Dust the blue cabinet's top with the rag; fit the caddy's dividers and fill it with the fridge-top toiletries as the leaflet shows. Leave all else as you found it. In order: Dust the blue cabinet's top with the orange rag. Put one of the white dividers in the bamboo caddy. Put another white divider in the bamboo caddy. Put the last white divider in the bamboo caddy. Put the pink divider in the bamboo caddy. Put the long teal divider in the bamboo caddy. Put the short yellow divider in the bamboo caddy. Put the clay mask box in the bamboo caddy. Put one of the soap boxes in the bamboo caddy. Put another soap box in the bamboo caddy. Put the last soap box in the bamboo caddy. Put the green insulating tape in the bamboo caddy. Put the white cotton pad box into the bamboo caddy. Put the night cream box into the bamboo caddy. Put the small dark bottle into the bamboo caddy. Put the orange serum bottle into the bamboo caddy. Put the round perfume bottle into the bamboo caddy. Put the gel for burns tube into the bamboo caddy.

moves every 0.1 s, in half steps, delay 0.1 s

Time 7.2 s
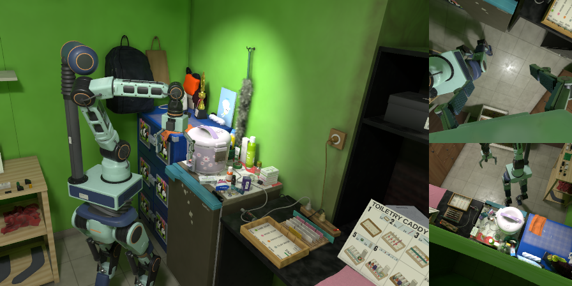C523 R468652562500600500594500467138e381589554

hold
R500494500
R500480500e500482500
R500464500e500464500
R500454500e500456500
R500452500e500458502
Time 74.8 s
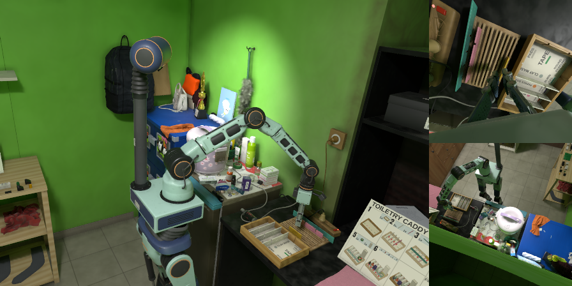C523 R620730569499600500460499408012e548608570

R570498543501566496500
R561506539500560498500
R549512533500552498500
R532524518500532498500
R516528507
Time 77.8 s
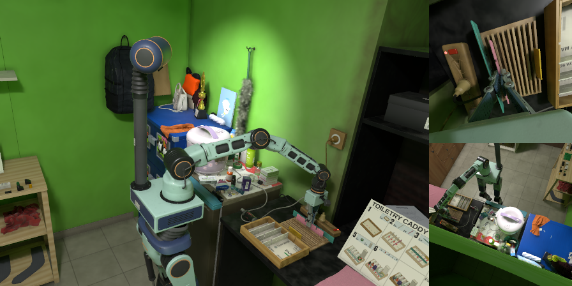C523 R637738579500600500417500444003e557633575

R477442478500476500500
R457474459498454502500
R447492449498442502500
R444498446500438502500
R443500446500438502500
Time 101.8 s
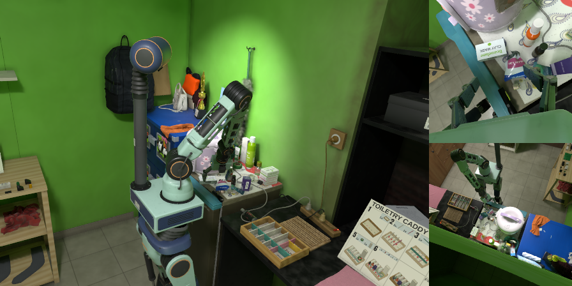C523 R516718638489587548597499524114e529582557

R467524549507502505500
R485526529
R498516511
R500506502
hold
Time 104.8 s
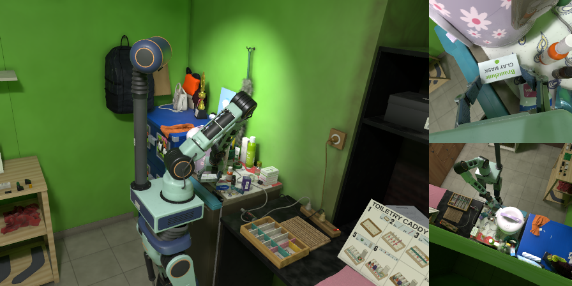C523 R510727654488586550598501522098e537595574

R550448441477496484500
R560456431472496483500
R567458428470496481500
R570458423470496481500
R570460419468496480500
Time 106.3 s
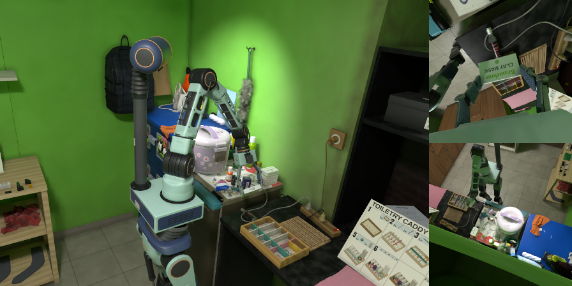C523 R563704591529590469588487546098e493573580

R572524419464494485500e518554580
R572528421464494485500e521568584
R572532419464496485500e523582587
R570532419465496487500e525594587
R570532421463494487500e529606584
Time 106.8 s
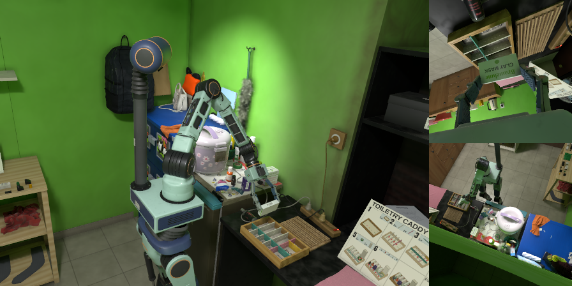C523 R581712569541572443585493552098e499589601

R568534423463494487500e530618578
R562532431467496488500e527620566
R543534451478496492500
R522534475
R507520493498498498500
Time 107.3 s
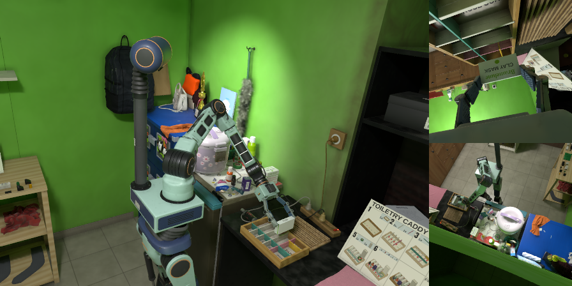C523 R596721552548551428583500555098e508617618

R502506498
hold
hold
hold
hold
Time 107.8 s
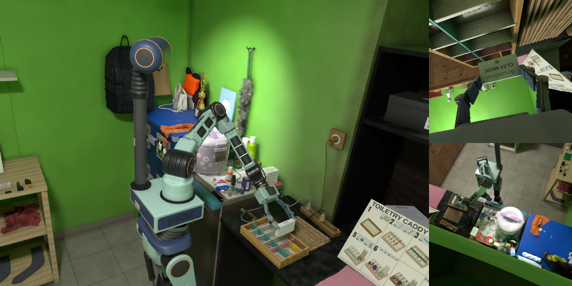C523 R597723551548550428583500556098e509621620

hold
hold
hold
R500502500
R500512498
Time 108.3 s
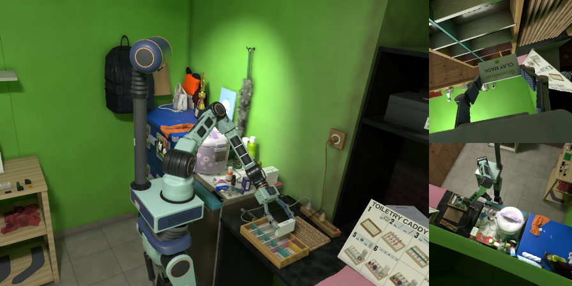C523 R597723551548550428583500556098e509621620

R499524496500502502500
R501532496
R501532496502502502500
R500530500
R498522500
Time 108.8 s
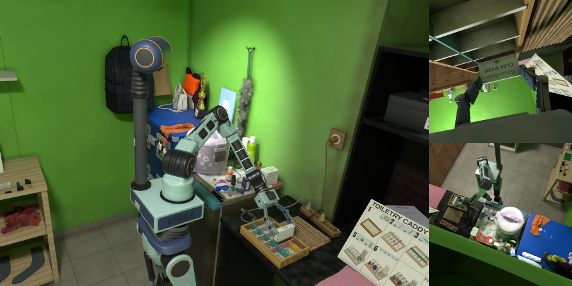C523 R597730550546551428584500554098e512625620

R500512500
R500504500
hold
hold
R500506500
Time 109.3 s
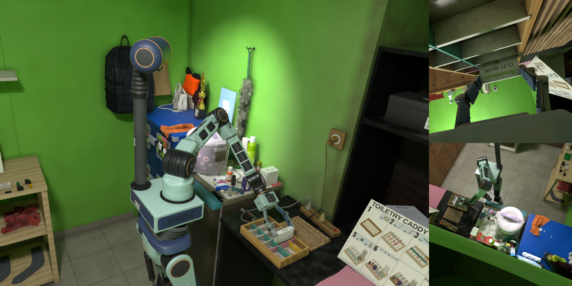C523 R597732550546552428584500554098e512628621

R500516500
R500522500
R500524500
R500520500
R500514500
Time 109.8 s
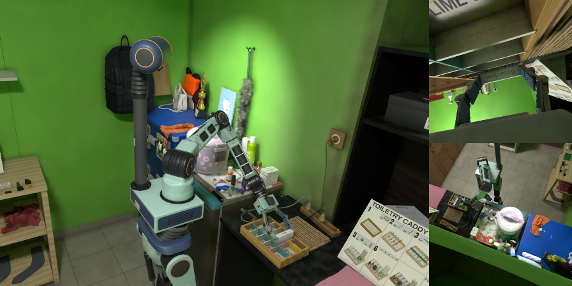C523 R597737550546551428584500554098e513632621

hold
R498504500498500500511
hold
R500504500500500502500
hold
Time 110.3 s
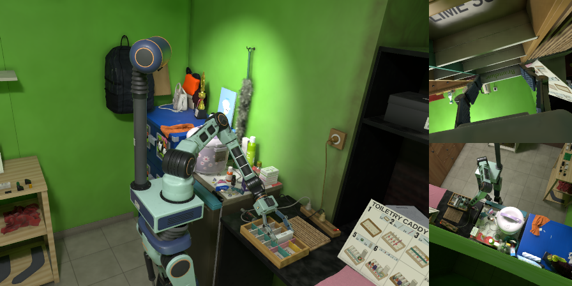C523 R597738550547550427584500554098e513634622

hold
hold
hold
hold
R500486502
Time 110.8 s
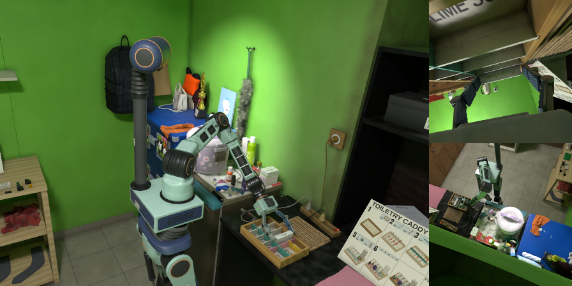C523 R596738550546551428584500554109e514634622

R499470506
R500450518507500505500
R501442538514500511500
R503452565523500516500
R503466589532500520500
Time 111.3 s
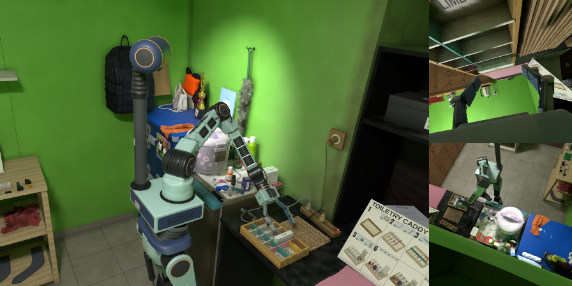C523 R597727557544559432584501555109e513619617

R505472599535500524500
R506472601538502525500
R505474599538502525500
R504472601535500524497
R504472603537500523500
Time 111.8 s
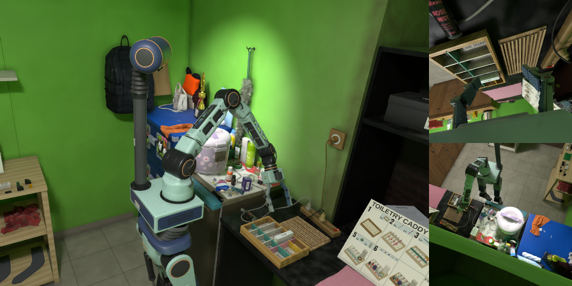C523 R598719584528586457584500554109e522596595

R504474601538500525500
R504472603540500525500
R504474601538500525500
R502474602537500523500
R502476602537500523500
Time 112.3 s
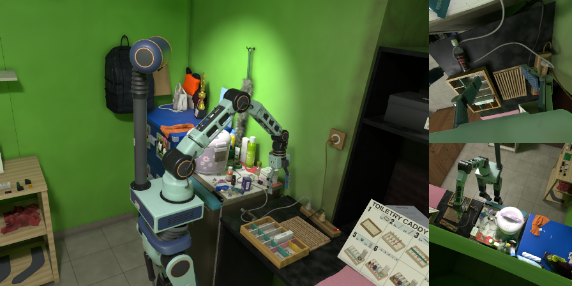C523 R599712609510598485584500555106e531593580

R502474604540500525500
R502476606540500527500
R504476601538500525500
R504474603538500525500
R502474604537502523500
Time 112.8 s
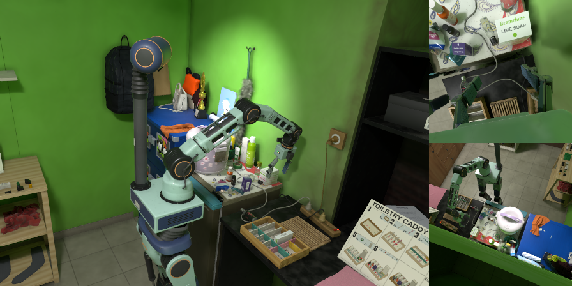C523 R600703639486596523584499555106e542602575

R502478602539502523500
R502490595537500523500
R504506581531500520500
R502524551519500513500
R500532518
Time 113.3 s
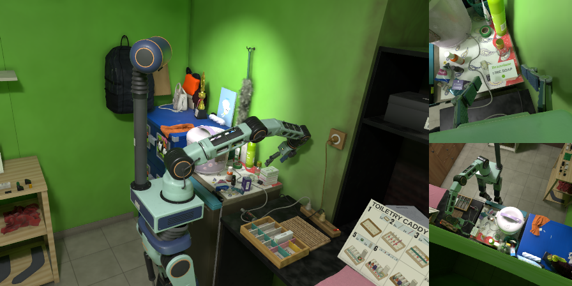C523 R601699664469581550584499555106e553623577

R499522504504502501500
hold
hold
hold
R498516500
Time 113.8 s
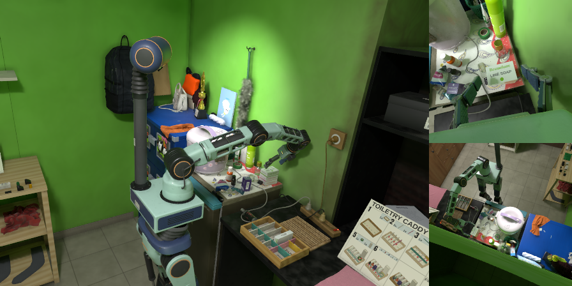C523 R601703665468579552584499554106e554627578

R498532500500502500500
R498542500
R498540500500502502500
R498536500
R500530500
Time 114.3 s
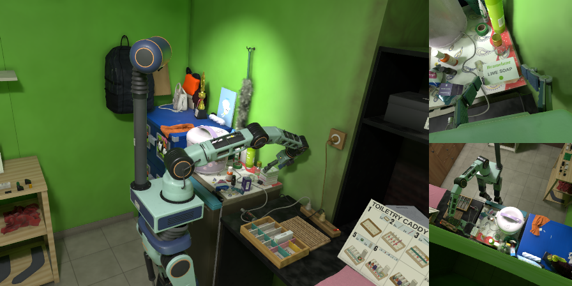C523 R600712665468579552585499553106e555630578

R500518500
hold
hold
R500498500500500498460
R500500500500500500460
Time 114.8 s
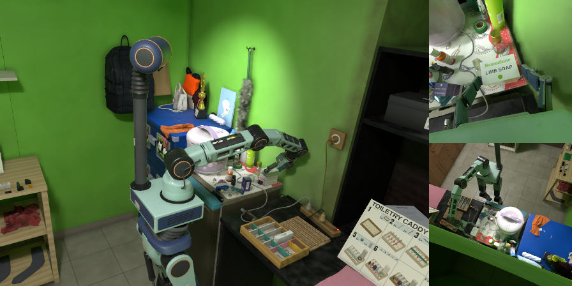C523 R600715665468579552585499553106e556632578

R500500500500500500460
R500500500500500500460
R500498500500500500490
R500500500500500500490
R500502500500500500490
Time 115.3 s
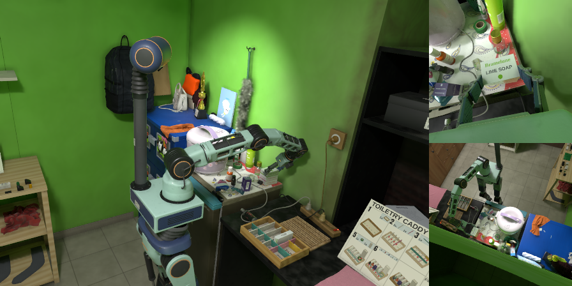C523 R600715665468579552585499553088e556632578

R500500500
hold
hold
hold
hold
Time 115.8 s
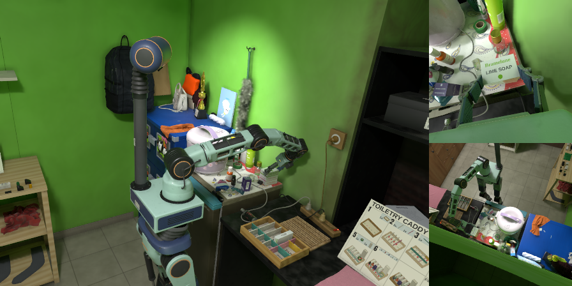C523 R600715665468579552585499553088e556632578

R500486500
R499470496500500498500
R495458476491500494500
R489458453479500486500e467410496
R479472427467500478500e447386500
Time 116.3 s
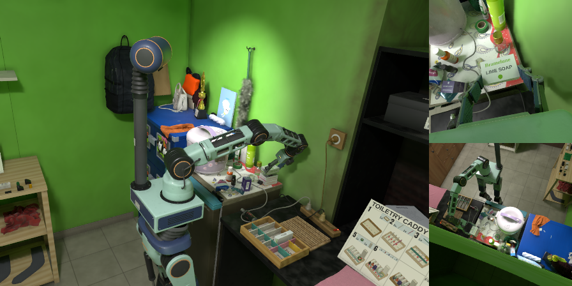C523 R600708662471583548585498553088e554626577

R473490405458500474500
R471498396453498470500
R473498393451498471500
R473498393449500471500
R474498397451500471500
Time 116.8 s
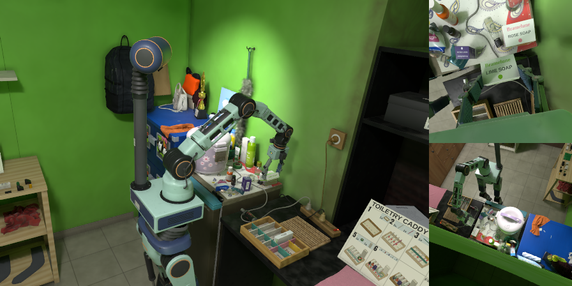C523 R592706636495599512584497554088e537597578

R473500395451498469500
R474498397451498471500
R474498397451500471500
R472498398449500469500
R472498398449500469500
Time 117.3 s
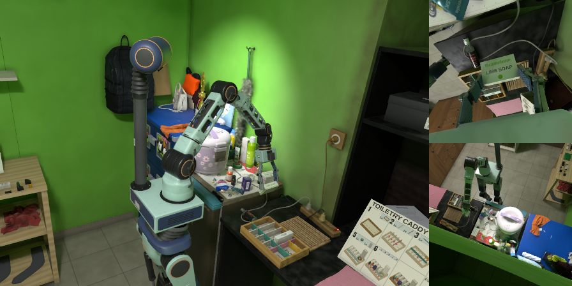C523 R585706607522592469584498555088e517586586

R472498400451500469500
R475508403453500470500
R477524413456500472500e457556582
R485552444470500481500e477572580
R495572473484500491500
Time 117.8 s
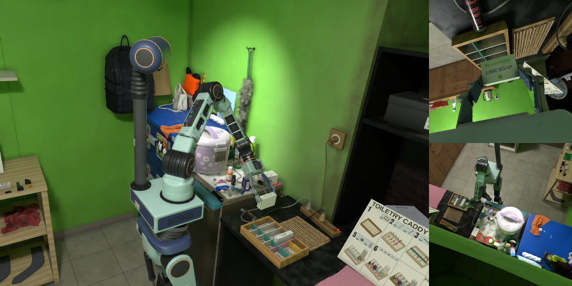C523 R577710582543564436583499556088e502591602

R500566488
R500544498
R498522500
hold
hold
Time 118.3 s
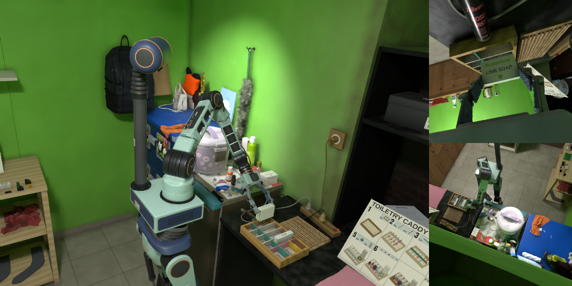C523 R577722579544560434583500555088e503604613

hold
R498512502
R498524502
R498530500
R498530500500500502500
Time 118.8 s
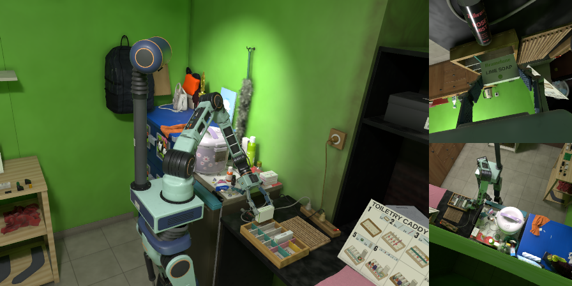C523 R577726580544560434583500555088e504606614

R500526500
R500520500
R500512500
hold
hold
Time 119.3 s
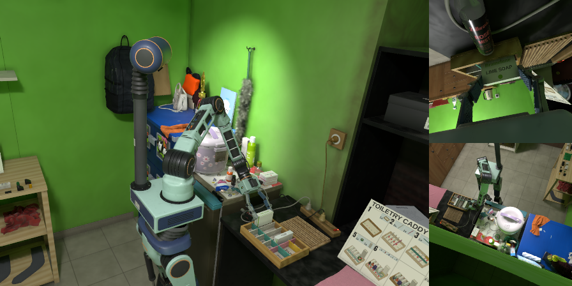C523 R577731580544561434583501555088e506611616

hold
R500508500
R500516500
R500522500
R498524500
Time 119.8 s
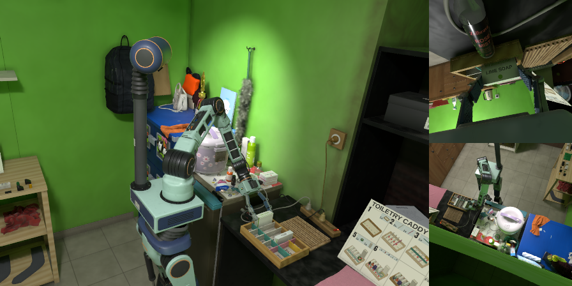C523 R577733580544561434583501555088e506613617

R500520500
R500512502
R500506500
R500502500500500500511
hold
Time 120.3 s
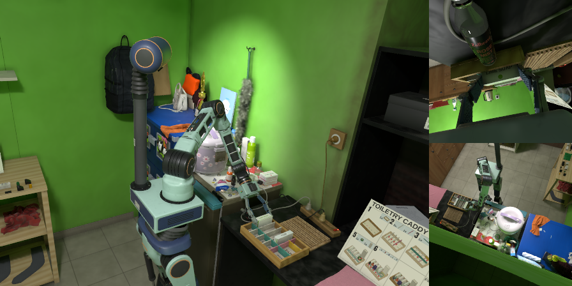C523 R577737580544561434583501555088e507616618

hold
hold
hold
hold
R500484500
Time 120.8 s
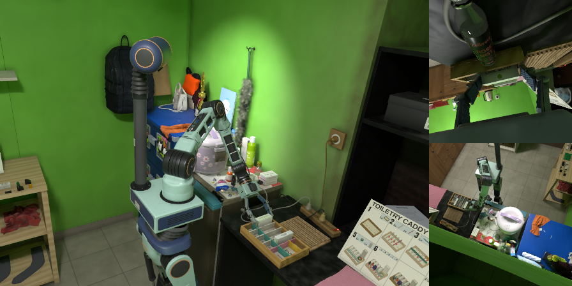C523 R577737580544561434583501555099e507616618

R500464502502500500500
R507448515511500506500
R515444536523500514500
R526460560538500525500
R534476581551502533503
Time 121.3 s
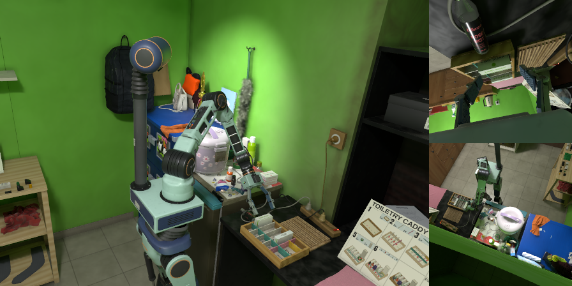C523 R579726585539572442583500556099e508604610

R540484588556502536500
R541484592558502535504
R541482596560502537500
R541484594560500537500
R541482596560500537500
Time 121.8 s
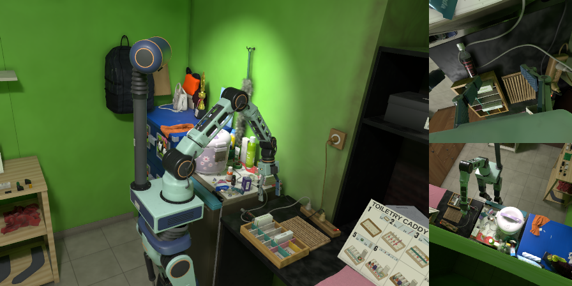C523 R589721610510599488584498554103e529592582

R539484594560502537500
R537484595561502539500
R539482594561502539500
R540482598561502539500
R537482597560502537500
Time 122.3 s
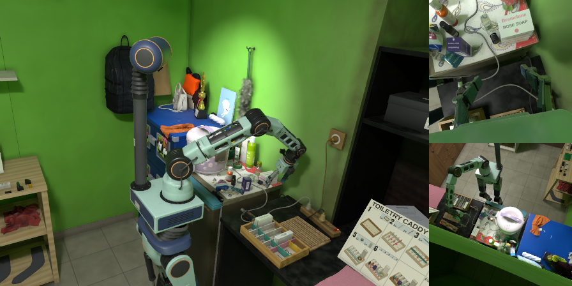C523 R600715635477589540586499552103e552609561

R528492590556502534500
R515504578544502526500
R500516561525502515500
R490522541
R492514520
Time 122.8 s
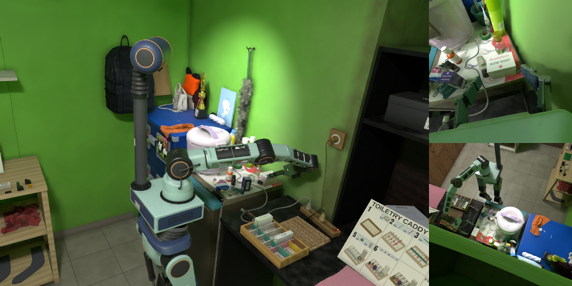C523 R605715655460562568586500551103e563642562

hold
R500502500
hold
R498502502
R496508511
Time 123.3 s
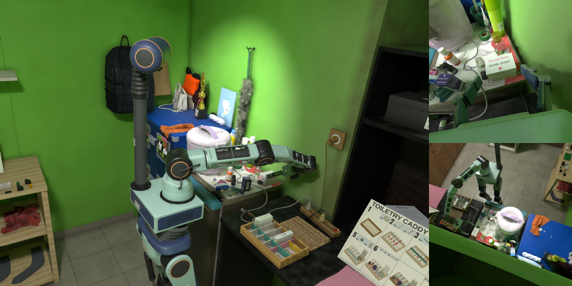C523 R605716657461561568586499550103e563644563

R490516520502502502500
R485524527
R485526527
R487522525
R490518520
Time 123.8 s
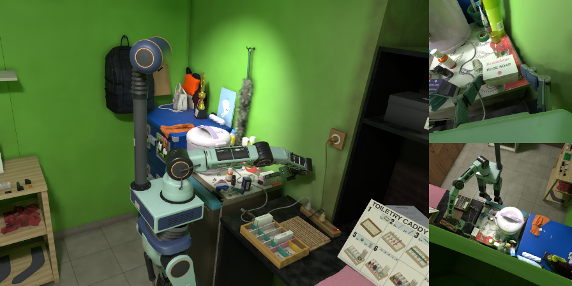C523 R602721663461560569587500550103e562647566

R494510509
hold
hold
R502498500500500500460
R500500500500500500460
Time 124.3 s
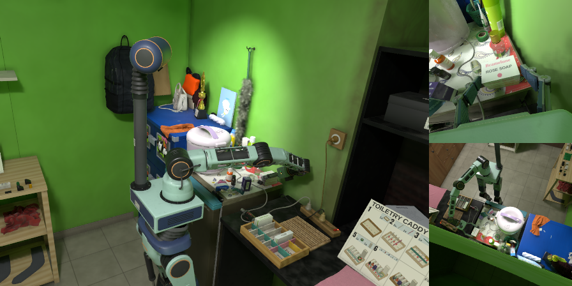C523 R600723665461560569587499550103e562648568

R500500500500500500460
R500500500500500500460
R500500500500500500490
R500500500500500500490
R500500500500500500490
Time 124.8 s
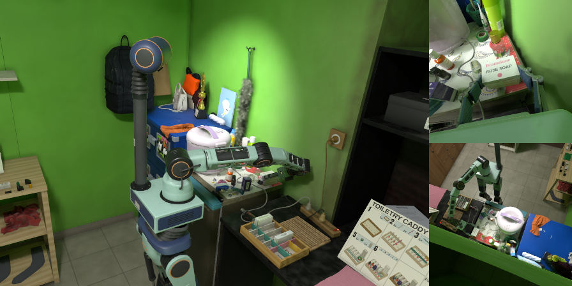C523 R600723665461560569587500550088e562648568

hold
hold
hold
hold
R500486500
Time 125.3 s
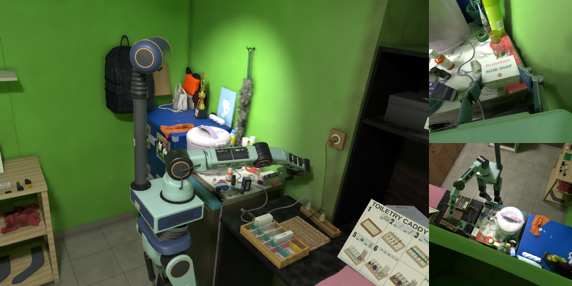C523 R600723665461560569587500550088e562648568

R499470496498500498500
R497458476491500494500
R493458453481500487500
R487474425472500481500
R485494403463498477500
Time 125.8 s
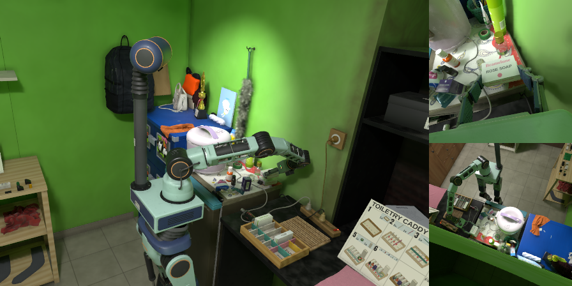C523 R600716660464567565587499549088e561634563

R483502395458498474500
R483502395456498474500
R484502397456498474500
R484502397456498474500
R484502397457496476500
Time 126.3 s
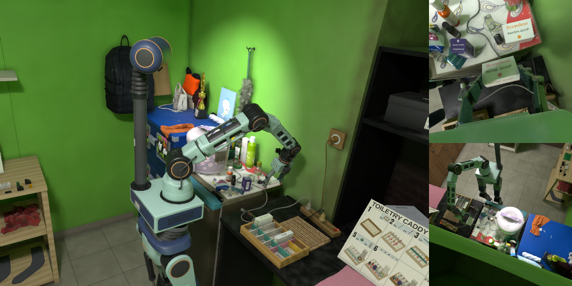C523 R594716630486594531586496551088e549604560

R484502397457498476500
R484502399457498476500
R484500399456498474500
R484500397456498474500
R484500399456498474500e438478559
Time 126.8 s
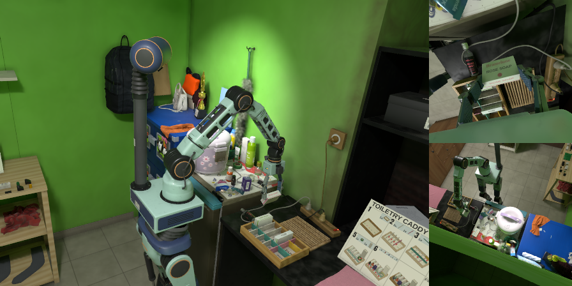C523 R590716601509599492584497554088e532588569

R484500399454498474500e442488567
R485498403457500476500e448500567
R485502403457500476500e453514572
R487506415461498477500
R493514444472498483500
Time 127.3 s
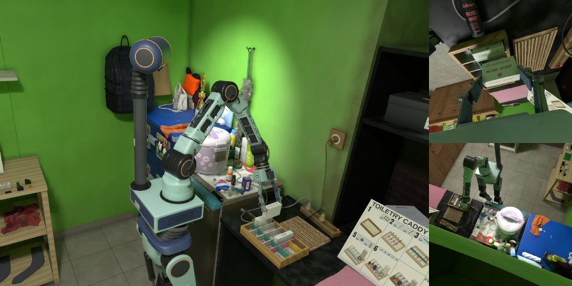C523 R585717574530585456583499555088e518585584

R497520476486500493500
R501516494
hold
hold
hold
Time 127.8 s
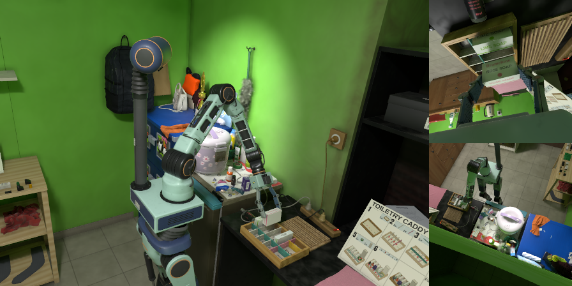C523 R584720568534579449583500555088e515590593

hold
R500510502
R500520502
R501526504
R501530504
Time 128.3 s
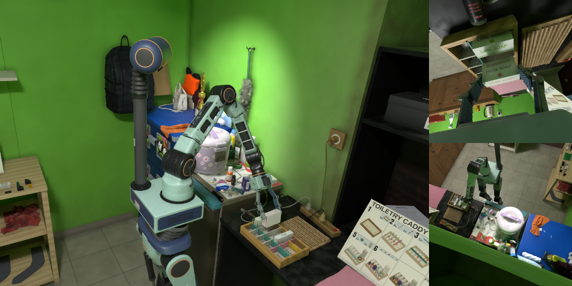C523 R584723569534579449583500555088e516592595

R498530502
R498526500
R500520500
R500516500
hold
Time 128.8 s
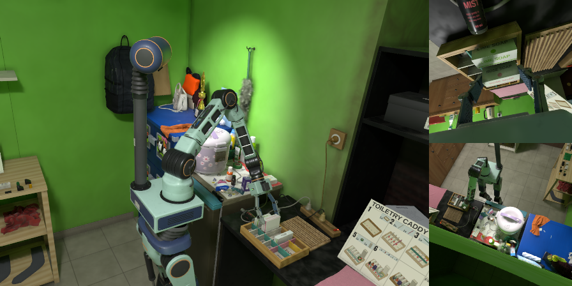C523 R584730569534579449583500555088e518597599

R500502500
hold
hold
R500508500
R500516500
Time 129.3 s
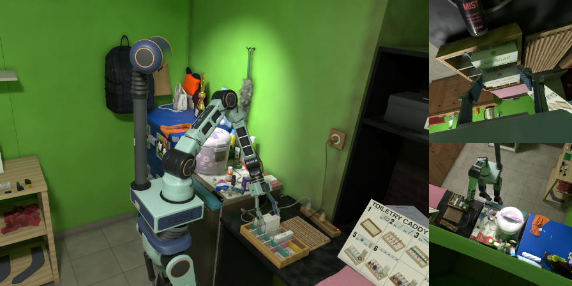C523 R584731569534579449583500555088e519598599

R500522500
R500524502
R500520500
R500512500
hold
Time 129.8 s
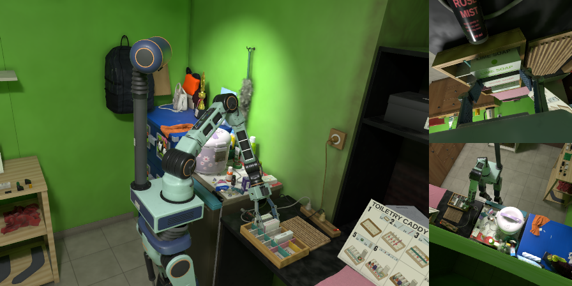C523 R584737569534579449583500555088e520603602

R500504500502500502511
hold
R500504500500500500500
R500500502
hold
